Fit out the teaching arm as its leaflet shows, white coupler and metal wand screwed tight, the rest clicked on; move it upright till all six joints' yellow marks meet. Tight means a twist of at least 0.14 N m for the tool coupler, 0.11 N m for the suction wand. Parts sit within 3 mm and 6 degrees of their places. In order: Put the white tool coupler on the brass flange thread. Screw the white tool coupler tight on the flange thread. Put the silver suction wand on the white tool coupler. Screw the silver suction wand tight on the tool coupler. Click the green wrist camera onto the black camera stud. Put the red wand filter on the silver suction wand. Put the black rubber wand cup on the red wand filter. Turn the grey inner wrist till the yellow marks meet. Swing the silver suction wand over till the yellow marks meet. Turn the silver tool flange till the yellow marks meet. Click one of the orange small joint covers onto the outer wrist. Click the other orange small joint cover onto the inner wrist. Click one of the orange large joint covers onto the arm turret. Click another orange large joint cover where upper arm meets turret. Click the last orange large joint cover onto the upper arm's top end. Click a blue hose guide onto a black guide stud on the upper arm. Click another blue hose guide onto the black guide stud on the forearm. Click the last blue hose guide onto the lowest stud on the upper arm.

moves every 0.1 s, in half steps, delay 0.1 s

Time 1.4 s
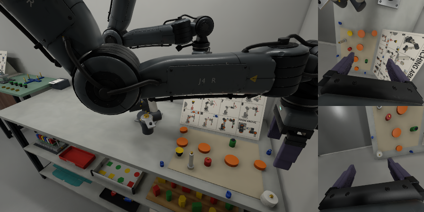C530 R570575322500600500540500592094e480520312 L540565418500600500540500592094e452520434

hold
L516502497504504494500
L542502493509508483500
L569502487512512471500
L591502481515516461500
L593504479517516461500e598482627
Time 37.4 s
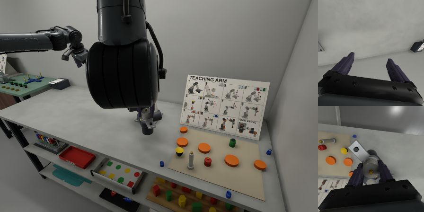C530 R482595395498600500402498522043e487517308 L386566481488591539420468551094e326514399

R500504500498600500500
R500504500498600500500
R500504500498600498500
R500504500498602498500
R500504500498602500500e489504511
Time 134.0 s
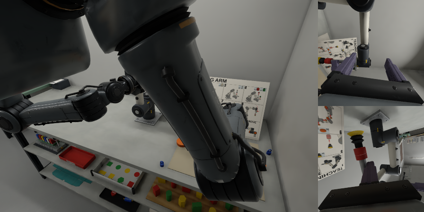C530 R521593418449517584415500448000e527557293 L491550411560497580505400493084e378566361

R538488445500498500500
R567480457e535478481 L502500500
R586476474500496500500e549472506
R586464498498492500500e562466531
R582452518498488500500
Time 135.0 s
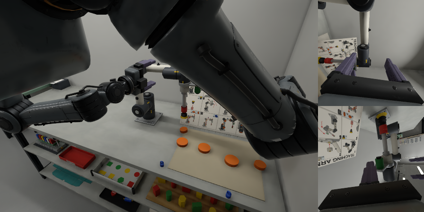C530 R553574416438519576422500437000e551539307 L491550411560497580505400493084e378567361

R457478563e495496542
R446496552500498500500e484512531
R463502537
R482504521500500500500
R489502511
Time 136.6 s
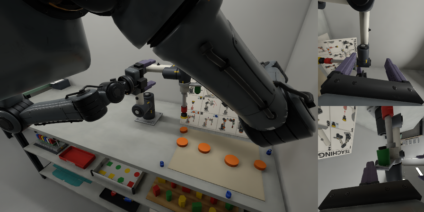C530 R544568425440521577421500439000e549541307 L491550411560497580505400493084e378567361

R495500462500518502500
R491500461500518500500
R487500461500516500500
R483502463500516500500
R479502465500516502500
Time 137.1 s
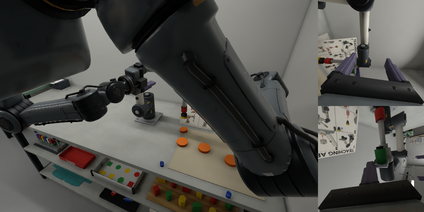C530 R542567416454521586412501453000e540548289 L491550411560497580505400493084e378567361

R475502466498516502500
R474502470498518500500
R474502474500518500500
R472502476500518502500
R470502478500518502500
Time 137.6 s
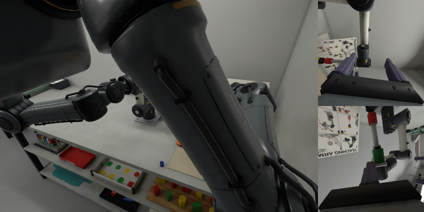C530 R536567409470521593405500469000e527553275 L491550411560497580505400493084e378567361

R466502480500518502500
R465502485500518500500
R461502489500518500500
R459502491500516502500
R460502495502516502500
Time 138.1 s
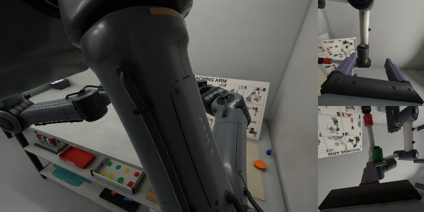C530 R530567406487522597401501487000e514556268 L492550411560497580505400493084e378567361

R462502499502516502500
R466502501500510502500
R474502502500504502500
hold
R486502503500498500500
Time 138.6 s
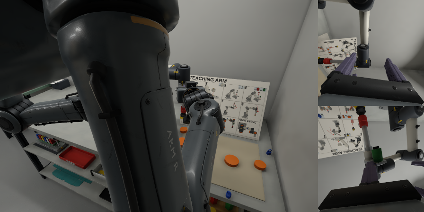C530 R525567405499521598400500499000e501558266 L492550411560497580505400493084e378567361

hold
hold
hold
R503502492502492502500
R516504477500488500540
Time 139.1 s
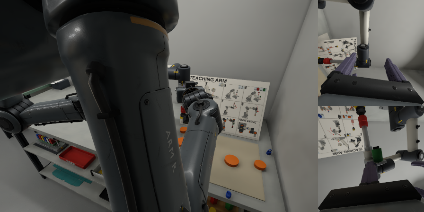C530 R525567405497521598400500497000e502557265 L491550411560497580505400493084e378567361

R510508451495488490540
R493512432492488479540e506464439
R471534436487482457540
R461554455479476437540
R471562486477474430540
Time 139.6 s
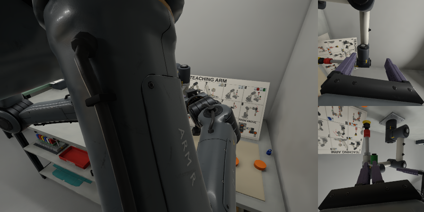C530 R522573391491531595404524483019e505550254 L491550411560498580505400493084e378566361

R485564511477472430538
R494564525477472430500
R496564526475472428500
R496564526475472428500
R498562526477472430500
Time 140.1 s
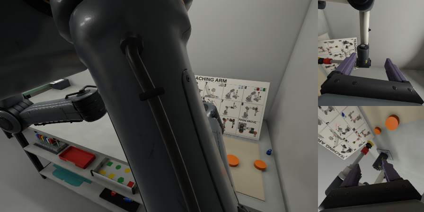C530 R519593395500559581453571448064e514552262 L491550411560497580505400493084e378566361

R498560526477474430500
R500558526477474428500
R500558528477472428500
R500558528477472428500
R500556528477474428500
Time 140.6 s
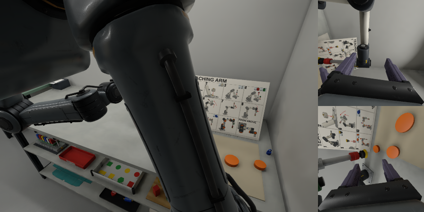C530 R519607402521568570513569429064e515557273 L491550411560497580505400493084e378566361

R500554530477474428500
R505552538477474428500
R512552549477474428500
R517550563477474430500
R521546571479474433500
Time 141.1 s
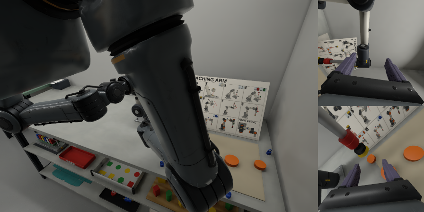C530 R521623413549559564566523428064e515562297 L491550411560497580505400493084e378566361

R521534565484480447500
R518522549487488465500
R510514529493494482500
R505508516497496492500
hold
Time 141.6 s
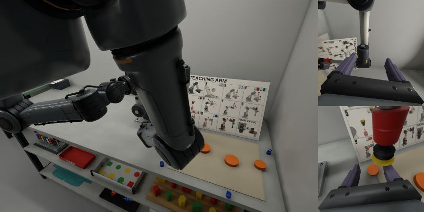C530 R526630427560547565577488438064e508562320 L491550411560497580505400493084e378566361

hold
R500500500500500500500
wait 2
R510518505498500496500
R519538509495500492500
R519544513
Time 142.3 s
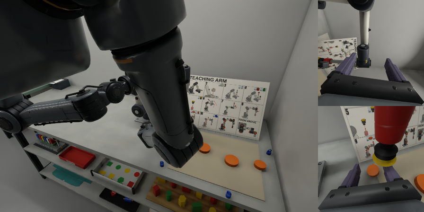C530 R527633428561546565577485438064e506562323 L491550411560498580505400493084e378566361

R513540513
R511528509
R504516504
R502506500
hold
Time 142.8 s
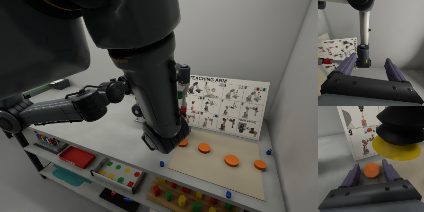C530 R530640430561546564577484438064e502561329 L491550411560497580505400493084e378566361

hold
R500502500498500500460
R500502500498500500460
R500502500498500500460
hold
hold
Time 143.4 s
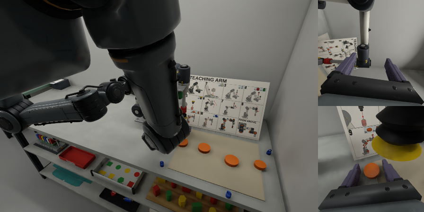C530 R530640430561546564577484438064e502561329 L491550411560497580505400493084e378566361

R502502500500500498460
R500500500500500498460
R500500500500500500490
R500500500500500500490
R500500500500500500490
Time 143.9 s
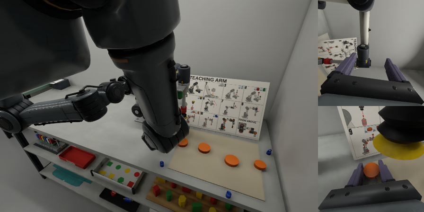C530 R530641430561546564577483438043e501561330 L491550411560497580505400493084e378566361

hold
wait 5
R494480494
R489458487500500502500
R497448466500496506500
R512448447503490510500
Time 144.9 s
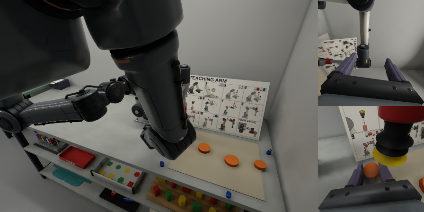C530 R529633427560548565578485439043e509562320 L491550411560497580505400493084e378566361

R541466433503484514500
R563486429503480518500
R575494430503478520500
R575492434503476520500
R573472455501476520500
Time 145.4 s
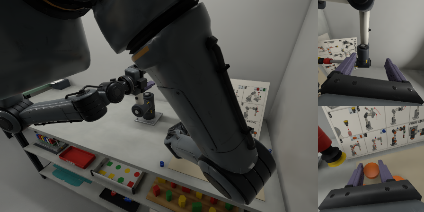C530 R544628408539553575589500454043e536552293 L491550411560498580505400493084e378566361

R569448479501478516500
R551428518501484510500
R530418548498488504500
R517414565498492500500
R513414567500494498500
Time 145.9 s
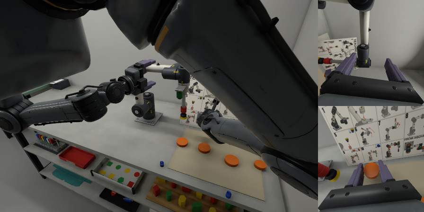C530 R556608414524556579594507467043e551538289 L491550411560497580505400493084e378566361

R513414565500494496500
R513414565500494496500
R513414567500494498500
R511414567500494498500
R511414567500494496500e508490552
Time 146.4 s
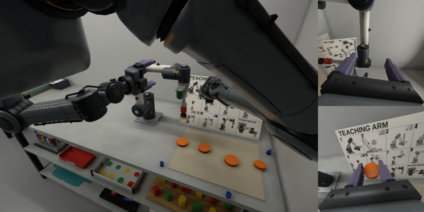C530 R559584432521555581596504472043e556533300 L491550411560497580505400493084e378566361

R511416567498494496500
R511416567498494498500
R513412567500494498500
R513414565500496498500
R511414565500494496500
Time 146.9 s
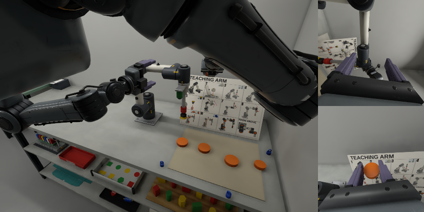C530 R563561451519555581597501477043e558528317 L491550411560497580505400493084e378566361

R500412558500490496500
R485410543500484498500
R458428501500476498500
R433452457502470500500
R421478430502468502500
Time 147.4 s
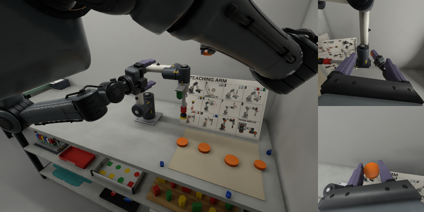C530 R555540455505554584600498495043e561521324 L491550411560497580505400493084e378566361

R420492420502468502500e515504435
R420498418500468502500
R418498416500468502500
R420496418502470502500
R424498421502470502500
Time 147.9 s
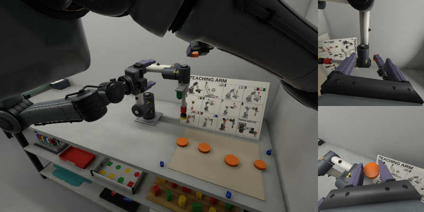C530 R533538433481553582597499524043e564520306 L491550411560497580505400493084e378567361

R441510438500476502500
R463520461500486502500
R483520481
R494516494
R500510500500498500500
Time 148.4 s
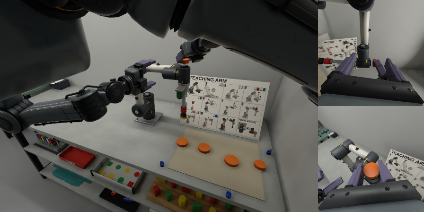C530 R524542424470553580594500535043e565519298 L491550411560498580505400493084e378567361

hold
hold
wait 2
R502504498
R502508496
R500510496
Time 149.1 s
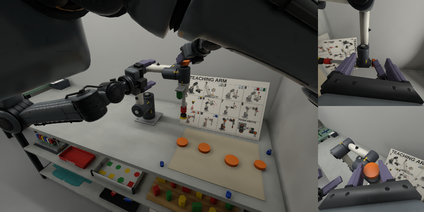C530 R524543424470553579593500536043e565520298 L491550411560497580505400493084e378567361

R500508498
R500506500
R500506500
hold
R500502500
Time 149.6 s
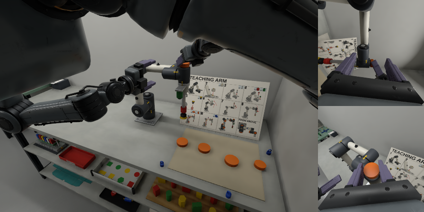C530 R524545423470553579593500536043e564520297 L491550411560497580505400493084e378567361

hold
hold
R500504500
R500506500
R500508500
R500508500
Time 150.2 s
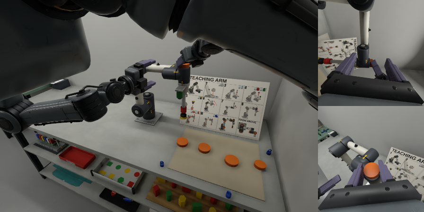C530 R524546423470552580593499536043e564520296 L491550411560497580505400493084e378567361

hold
hold
hold
R500502500
hold
R500500500
R500498500
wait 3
R500498500500500502515
R500500500
hold
hold
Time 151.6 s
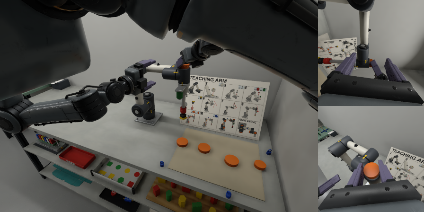C530 R524546423470552580593499536043e564521296 L491550411560497580505400493084e378567361

hold
hold
hold
hold
R504482494498500500500 L482514505492496497500
R512464493496502500506 L463530511483492489500
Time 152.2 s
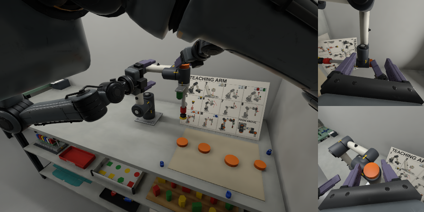C530 R524545423470553579593500536058e564520296 L490551412559499581504400496084e377567360

R522460526486506505500 L443546516475490484500
R533466566475510508500 L430558523466486480500
R542472585471514508500 L422564528462484477500
R554490578472518506500 L422564526462482477500e449490486
R565526543482522501500 L421566522462482479500
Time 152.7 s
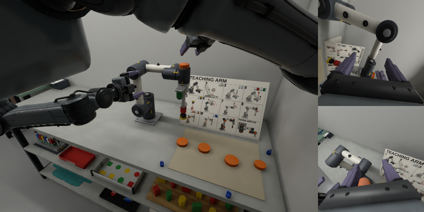C530 R533537436473565571596511526064e565516315 L473565417550513585486404522084e367565356

R573556513494524496500 L419566522462482477500
R575576486501522492500 L419568518462484477500
R572580477505520490500 L421568520462484477500
R570580475507520489500 L421566522462482477500
R568578473509520489500 L421566520462482479500
